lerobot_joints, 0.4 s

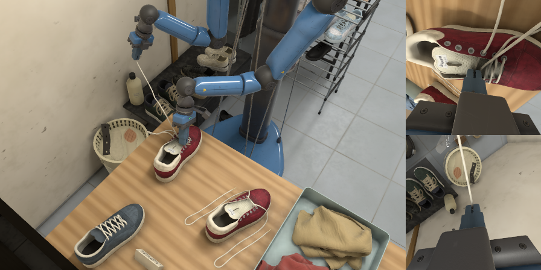R joints 45 -9 135 -2 -105 -112, 314 -462 986, 22 -28 -93, 88 -36 32, 3. L joints -42 20 81 -26 -90 -48, 525 -61 902, 41 21 -89, -91 2 -42, 3. Torso joints 739. Base. Camera 1162 424 2039, -50 -31 -81, -55 84 2
{"right_j1.pos": 44.9, "right_j2.pos": -8.9, "right_j3.pos": 134.6, "right_j4.pos": -2.5, "right_j5.pos": -104.8, "right_j6.pos": -112.3, "right_grip.pos": 3, "left_j1.pos": -42.4, "left_j2.pos": 20.0, "left_j3.pos": 81.1, "left_j4.pos": -25.6, "left_j5.pos": -90.3, "left_j6.pos": -48.4, "left_grip.pos": 3, "t1.pos": 739.2, "forward.pos": 0.0, "left.pos": 0.0, "turn_left.pos": 0.0}

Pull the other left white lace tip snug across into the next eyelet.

{"right_j1.pos": 44.9, "right_j2.pos": -8.9, "right_j3.pos": 134.7, "right_j4.pos": -2.5, "right_j5.pos": -104.8, "right_j6.pos": -112.3, "right_grip.pos": 0, "left_j1.pos": -42.5, "left_j2.pos": 19.7, "left_j3.pos": 82.0, "left_j4.pos": -25.6, "left_j5.pos": -90.9, "left_j6.pos": -48.6, "left_grip.pos": 0, "t1.pos": 739.2, "forward.pos": 0.0, "left.pos": 0.1, "turn_left.pos": 0.0}
